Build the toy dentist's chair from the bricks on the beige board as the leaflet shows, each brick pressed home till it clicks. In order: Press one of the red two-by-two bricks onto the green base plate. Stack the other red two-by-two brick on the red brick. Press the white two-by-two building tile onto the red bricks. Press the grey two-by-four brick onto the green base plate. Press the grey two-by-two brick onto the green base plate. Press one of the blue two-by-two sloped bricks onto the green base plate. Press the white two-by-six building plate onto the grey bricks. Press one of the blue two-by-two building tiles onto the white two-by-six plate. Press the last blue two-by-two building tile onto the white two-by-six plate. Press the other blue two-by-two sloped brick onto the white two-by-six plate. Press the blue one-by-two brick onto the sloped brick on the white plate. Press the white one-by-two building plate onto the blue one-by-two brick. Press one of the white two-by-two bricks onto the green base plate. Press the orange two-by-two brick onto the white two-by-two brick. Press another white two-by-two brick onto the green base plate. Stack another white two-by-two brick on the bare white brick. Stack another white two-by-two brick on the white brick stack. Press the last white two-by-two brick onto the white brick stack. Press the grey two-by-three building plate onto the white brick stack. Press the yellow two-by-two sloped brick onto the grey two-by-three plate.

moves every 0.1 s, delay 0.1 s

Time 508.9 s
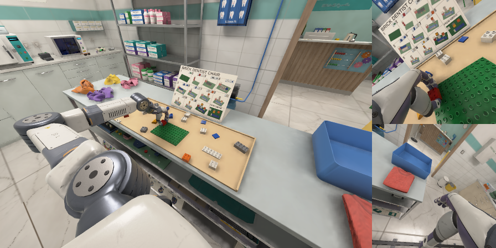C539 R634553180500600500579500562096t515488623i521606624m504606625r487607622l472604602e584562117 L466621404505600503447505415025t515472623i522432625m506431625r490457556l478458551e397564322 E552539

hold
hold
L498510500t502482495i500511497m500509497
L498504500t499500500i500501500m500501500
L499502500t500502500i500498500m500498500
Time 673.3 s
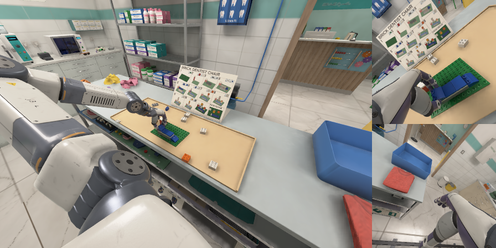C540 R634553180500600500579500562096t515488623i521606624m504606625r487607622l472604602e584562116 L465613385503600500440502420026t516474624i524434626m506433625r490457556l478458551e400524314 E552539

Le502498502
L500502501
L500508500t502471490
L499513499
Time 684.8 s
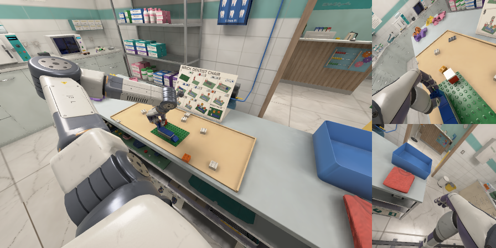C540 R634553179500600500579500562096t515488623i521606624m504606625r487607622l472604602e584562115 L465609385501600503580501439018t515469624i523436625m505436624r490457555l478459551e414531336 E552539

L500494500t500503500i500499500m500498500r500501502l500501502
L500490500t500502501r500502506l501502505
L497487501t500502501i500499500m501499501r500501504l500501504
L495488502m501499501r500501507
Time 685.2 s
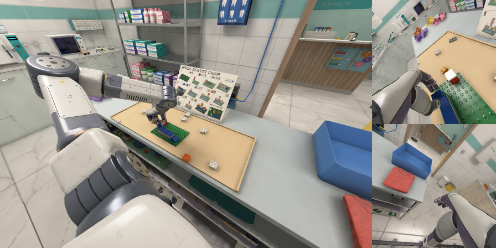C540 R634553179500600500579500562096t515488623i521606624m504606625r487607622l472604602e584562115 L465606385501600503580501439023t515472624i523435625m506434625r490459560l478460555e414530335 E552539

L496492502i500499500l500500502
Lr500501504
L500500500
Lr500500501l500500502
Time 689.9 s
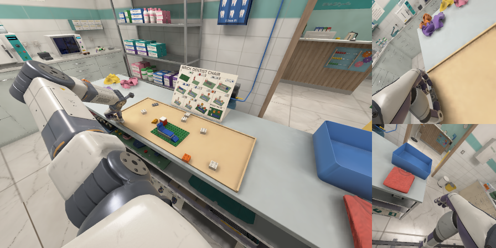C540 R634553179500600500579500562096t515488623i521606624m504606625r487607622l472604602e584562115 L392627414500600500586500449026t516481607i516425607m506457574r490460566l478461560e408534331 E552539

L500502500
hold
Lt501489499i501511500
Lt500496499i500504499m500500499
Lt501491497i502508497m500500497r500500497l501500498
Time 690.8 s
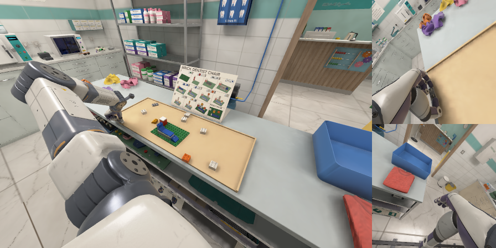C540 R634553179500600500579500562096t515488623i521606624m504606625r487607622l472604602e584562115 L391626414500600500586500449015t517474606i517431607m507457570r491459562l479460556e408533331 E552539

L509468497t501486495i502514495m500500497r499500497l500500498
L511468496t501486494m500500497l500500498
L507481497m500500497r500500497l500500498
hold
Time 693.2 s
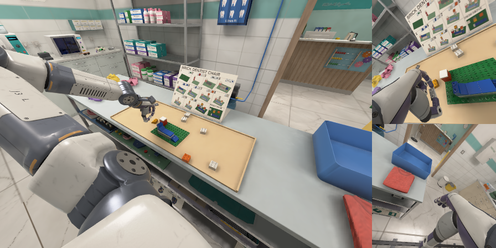C540 R634553179500600500579500562096t515488623i521606624m504606625r487607622l472604602e584562116 L457604388502600500464500407015t517473607i518431608m506455563r489458556l478458551e403515310 E552539

L523507491500524500500
L510504496499513499500
L502501499499504499500
hold
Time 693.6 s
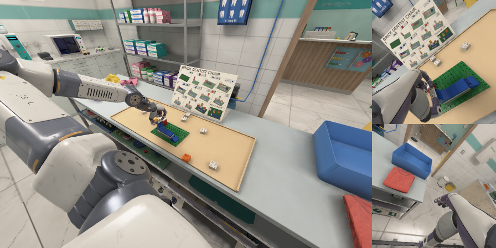C540 R634553179500600500579500562096t515488623i521606624m504606625r487607622l472604602e584562115 L465606385502600498441500420015t517473607i518431608m506455563r489458556l478458551e401520312 E552539

hold
L500504499t501484493i502516492
L500508499499499499500t501483493i502517492
L499508500499498499500t502483492
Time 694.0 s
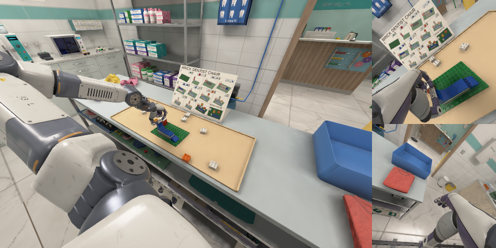C540 R634553179500600500579500562096t515488623i521606624m504606625r487607622l472604602e584562116 L465608384503600498441500419015t517473607i517432607m506455563r489458556l478458551e401520312 E552539

L499505501
L500502501500501500500
L501501501500503500500
L502501501500500500500
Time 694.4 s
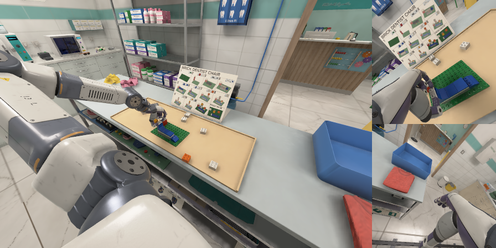C540 R634553180500600500579500562096t515488623i521606624m504606625r487607622l472604602e584562116 L465609385503600498441500419015t518474607i517432607m506455563r489458556l478458551e401521313 E552539

L501501500500497500500
L501501499500498500500
L501501498500502500500
L500501498
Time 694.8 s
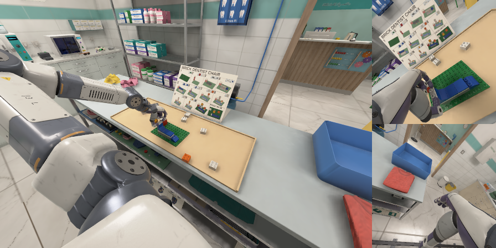C540 R634553179500600500579500562096t515488623i521606624m504606625r487607622l472604602e584562116 L465609385503600498442500418016t518474607i517432607m506455563r489458556l478458551e401520313 E552539

L499501499500500500500t500483493i503516492
L499501500
L499502501t501482492i504518491
L499503501t501480491i504519490
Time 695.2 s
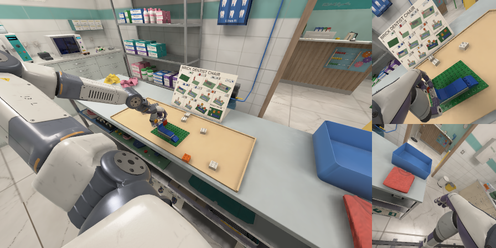C540 R634553179500600500579500562096t515488623i521606624m504606625r487607622l472604602e584562116 L465609384503600498441500419015t517474607i517432608m506455563r489458556l478458551e401520313 E552539

L499505500t501480490
L500507500
L500508500
L499507500
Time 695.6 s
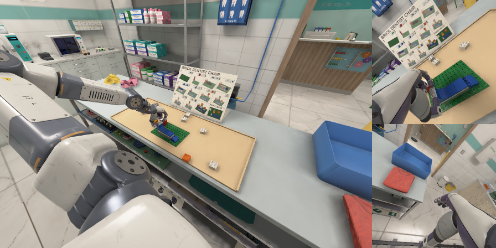C540 R634553180500600500579500562096t515488623i521606624m504606625r487607622l472604602e584562116 L465610385503600498442500419015t517474606i519432607m506455563r489458556l478458551e402520314 E552539

hold
hold
L500503500t501485494i501515493
L500501500t500495498i500506498
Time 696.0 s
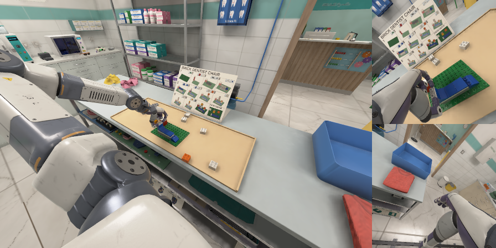C540 R634553180500600500579500562096t515488623i521606624m504606625r487607622l472604602e584562116 L465610385503600498442500419015t517474606i519432607m506455563r489458556l478458551e402521314 E552539

Lt500501500i500499500
L499499500t499503500i500497500
L498490500501501502500t499504500i500495500
L497482502502502503500
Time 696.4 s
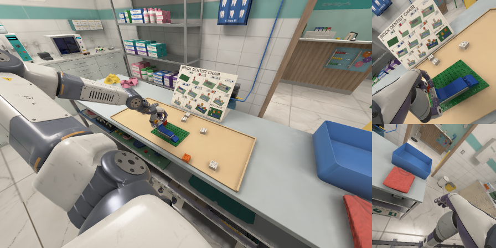C540 R634553179500600500579500562096t515488623i521606624m504606625r487607622l472604602e584562115 L465610384503600498441500419019t517476606i519429608m506455563r489458556l478458551e401520313 E552539

L499485502502501502500t500502500m500501503r500501502l500501501
Li499500500m500501506r501503503l500502504
L500500500t500501500i498500500r500501506l500501503
Lt501494500i499506500m500501509r500501508l501501507
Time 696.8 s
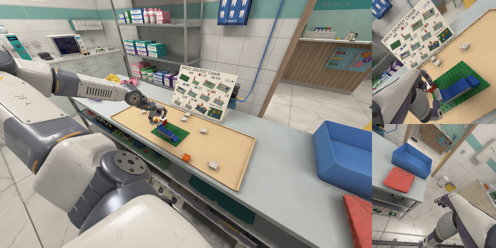C540 R634553179500600500579500562096t515488623i521606624m504606625r487607622l472604602e584562116 L464605385500600500441500420022t517479606i518427607m506456568r490460560l478460554e401519311 E552539

Lt501488500i500512500
Li501512500
Lt500493500i500505500
Lt500497500i500504500
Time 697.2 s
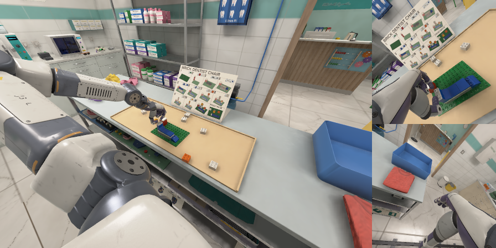C540 R634553179500600500579500562096t515488623i521606624m504606625r487607622l472604602e584562116 L464605385500600500441500420005t518468606i518439608m506457574r490460566l479461560e401519311 E552539

Li500501500
Lt500503498i501507497m500500499r500500499l500500499
Lt500502500i500502500m500499500r500499500l500501500
Lt500498499i500503499m500500499
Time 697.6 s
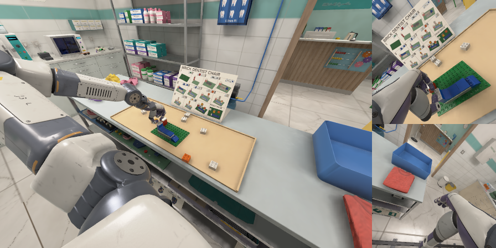C540 R634553179500600500579500562096t515488623i521606624m504606625r487607622l472604602e584562115 L464605385500600500441500420003t518468605i519443606m507457574r490460565l478461559e401519311 E552539

Lt501490497i501506497m500500497r500499498l501500498
Lt500499500i500501500m499500500r500501500l501500500
Lt500496499i500503499m500500499r500500499l500499499
Lt499503502i499495503m500500502r500500502l500500501
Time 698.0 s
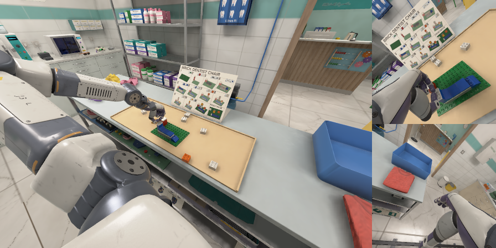C540 R634553179500600500579500562096t515488623i521606624m504606625r487607622l472604602e584562115 L464605385500600500441500420000t518463605i519446606m506457573r490460565l479461559e401519311 E552539

L500504500r500500501
L500508500
L499512499t500501501
L499512499
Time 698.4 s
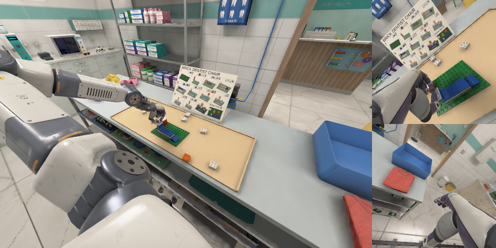C540 R634553179500600500579500562096t515488623i521606624m504606625r487607622l472604602e584562116 L464607385500600500440500420000t517464606i518442608m506457574r490460566l479461559e402519312 E552539

L499509498
hold
hold
hold
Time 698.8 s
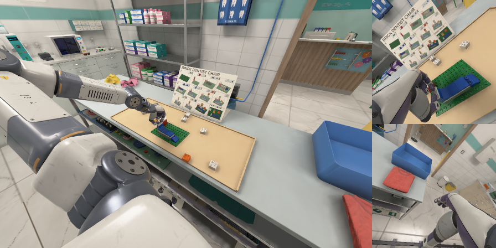C540 R634553180500600500579500562096t515488623i521606624m504606625r487607622l472604602e584562116 L464608385501600501441501420000t517463605i519442606m506457574r490460566l479461559e402519313 E552539

L500502500t501499501i500500501
L500496501t501498500i500501500m500500499r500500499l500500499
L500489501t501500500
L500483501t500502500i499499500m499500500l501500500
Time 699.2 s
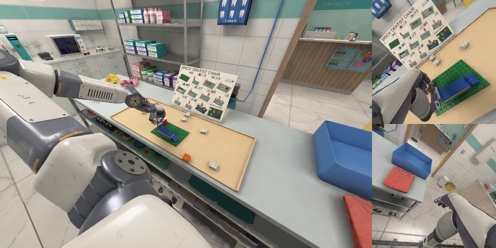C540 R634553179500600500579500562096t515488623i521606624m504606625r487607622l472604602e584562115 L464606385501600500441500420000t518462606i519443607m506457573r490460565l478461559e401519311 E552539

L502483497t500504501i499497501m500500501r500500501l500500501
L504486496l500500501
L504492497
L502498500500500501500
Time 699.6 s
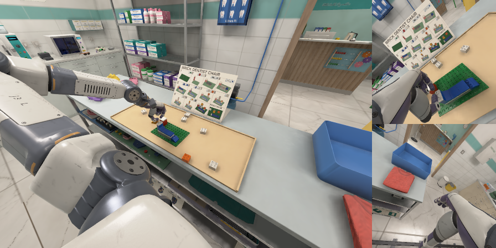C540 R634553180500600500579500562096t515488623i521606624m504606625r487607622l472604602e584562116 L465601384500600500441500420003t517466606i518440608m506457574r490460566l478461560e401518310 E552539

hold
L500500500
hold
Lt500501501i500498502
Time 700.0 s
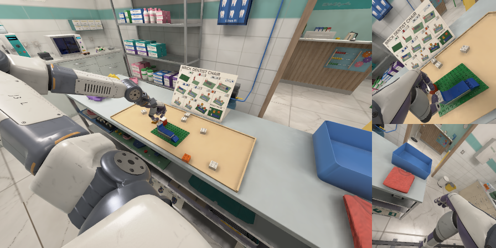C540 R634553179500600500579500562096t515488623i521606624m504606625r487607622l472604602e584562116 L465601384500600500440500420003t517466606i518440608m506457574r490460566l478461560e401517310 E552539

Lt500508508i498490511m499499510
Lt500522517i499475518m498486535
Lt499537515i502463513m497456547
Lt500536507i506469504m499443536
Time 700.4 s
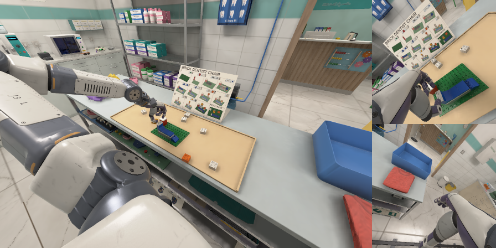C540 R634553179500600500579500562096t515488623i521606624m504606625r487607622l472604602e584562115 L465601384500600500440500420047t517489623i517413626m504442611r490460566l478461560e401517310 E552539

Lt499522501i506482499m501459515
Lt498510499i504493499m503477502
Lt498503499m502490499
hold
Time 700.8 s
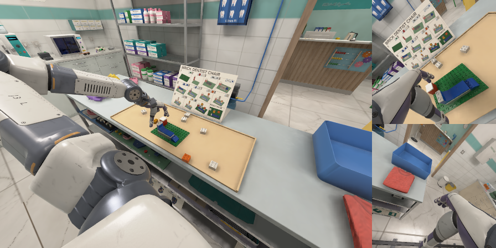C540 R634553179500600500579500562096t515488623i521606624m504606625r487607622l472604602e584562115 L465601384500600500440500420096t516511623i523395624m506396626r490460566l478461560e401517310 E552539

Lm500498500
hold
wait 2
L511498491500512500500t500490502i500508501m500506500
L523496481500523500500t500483502i500515501m500512500
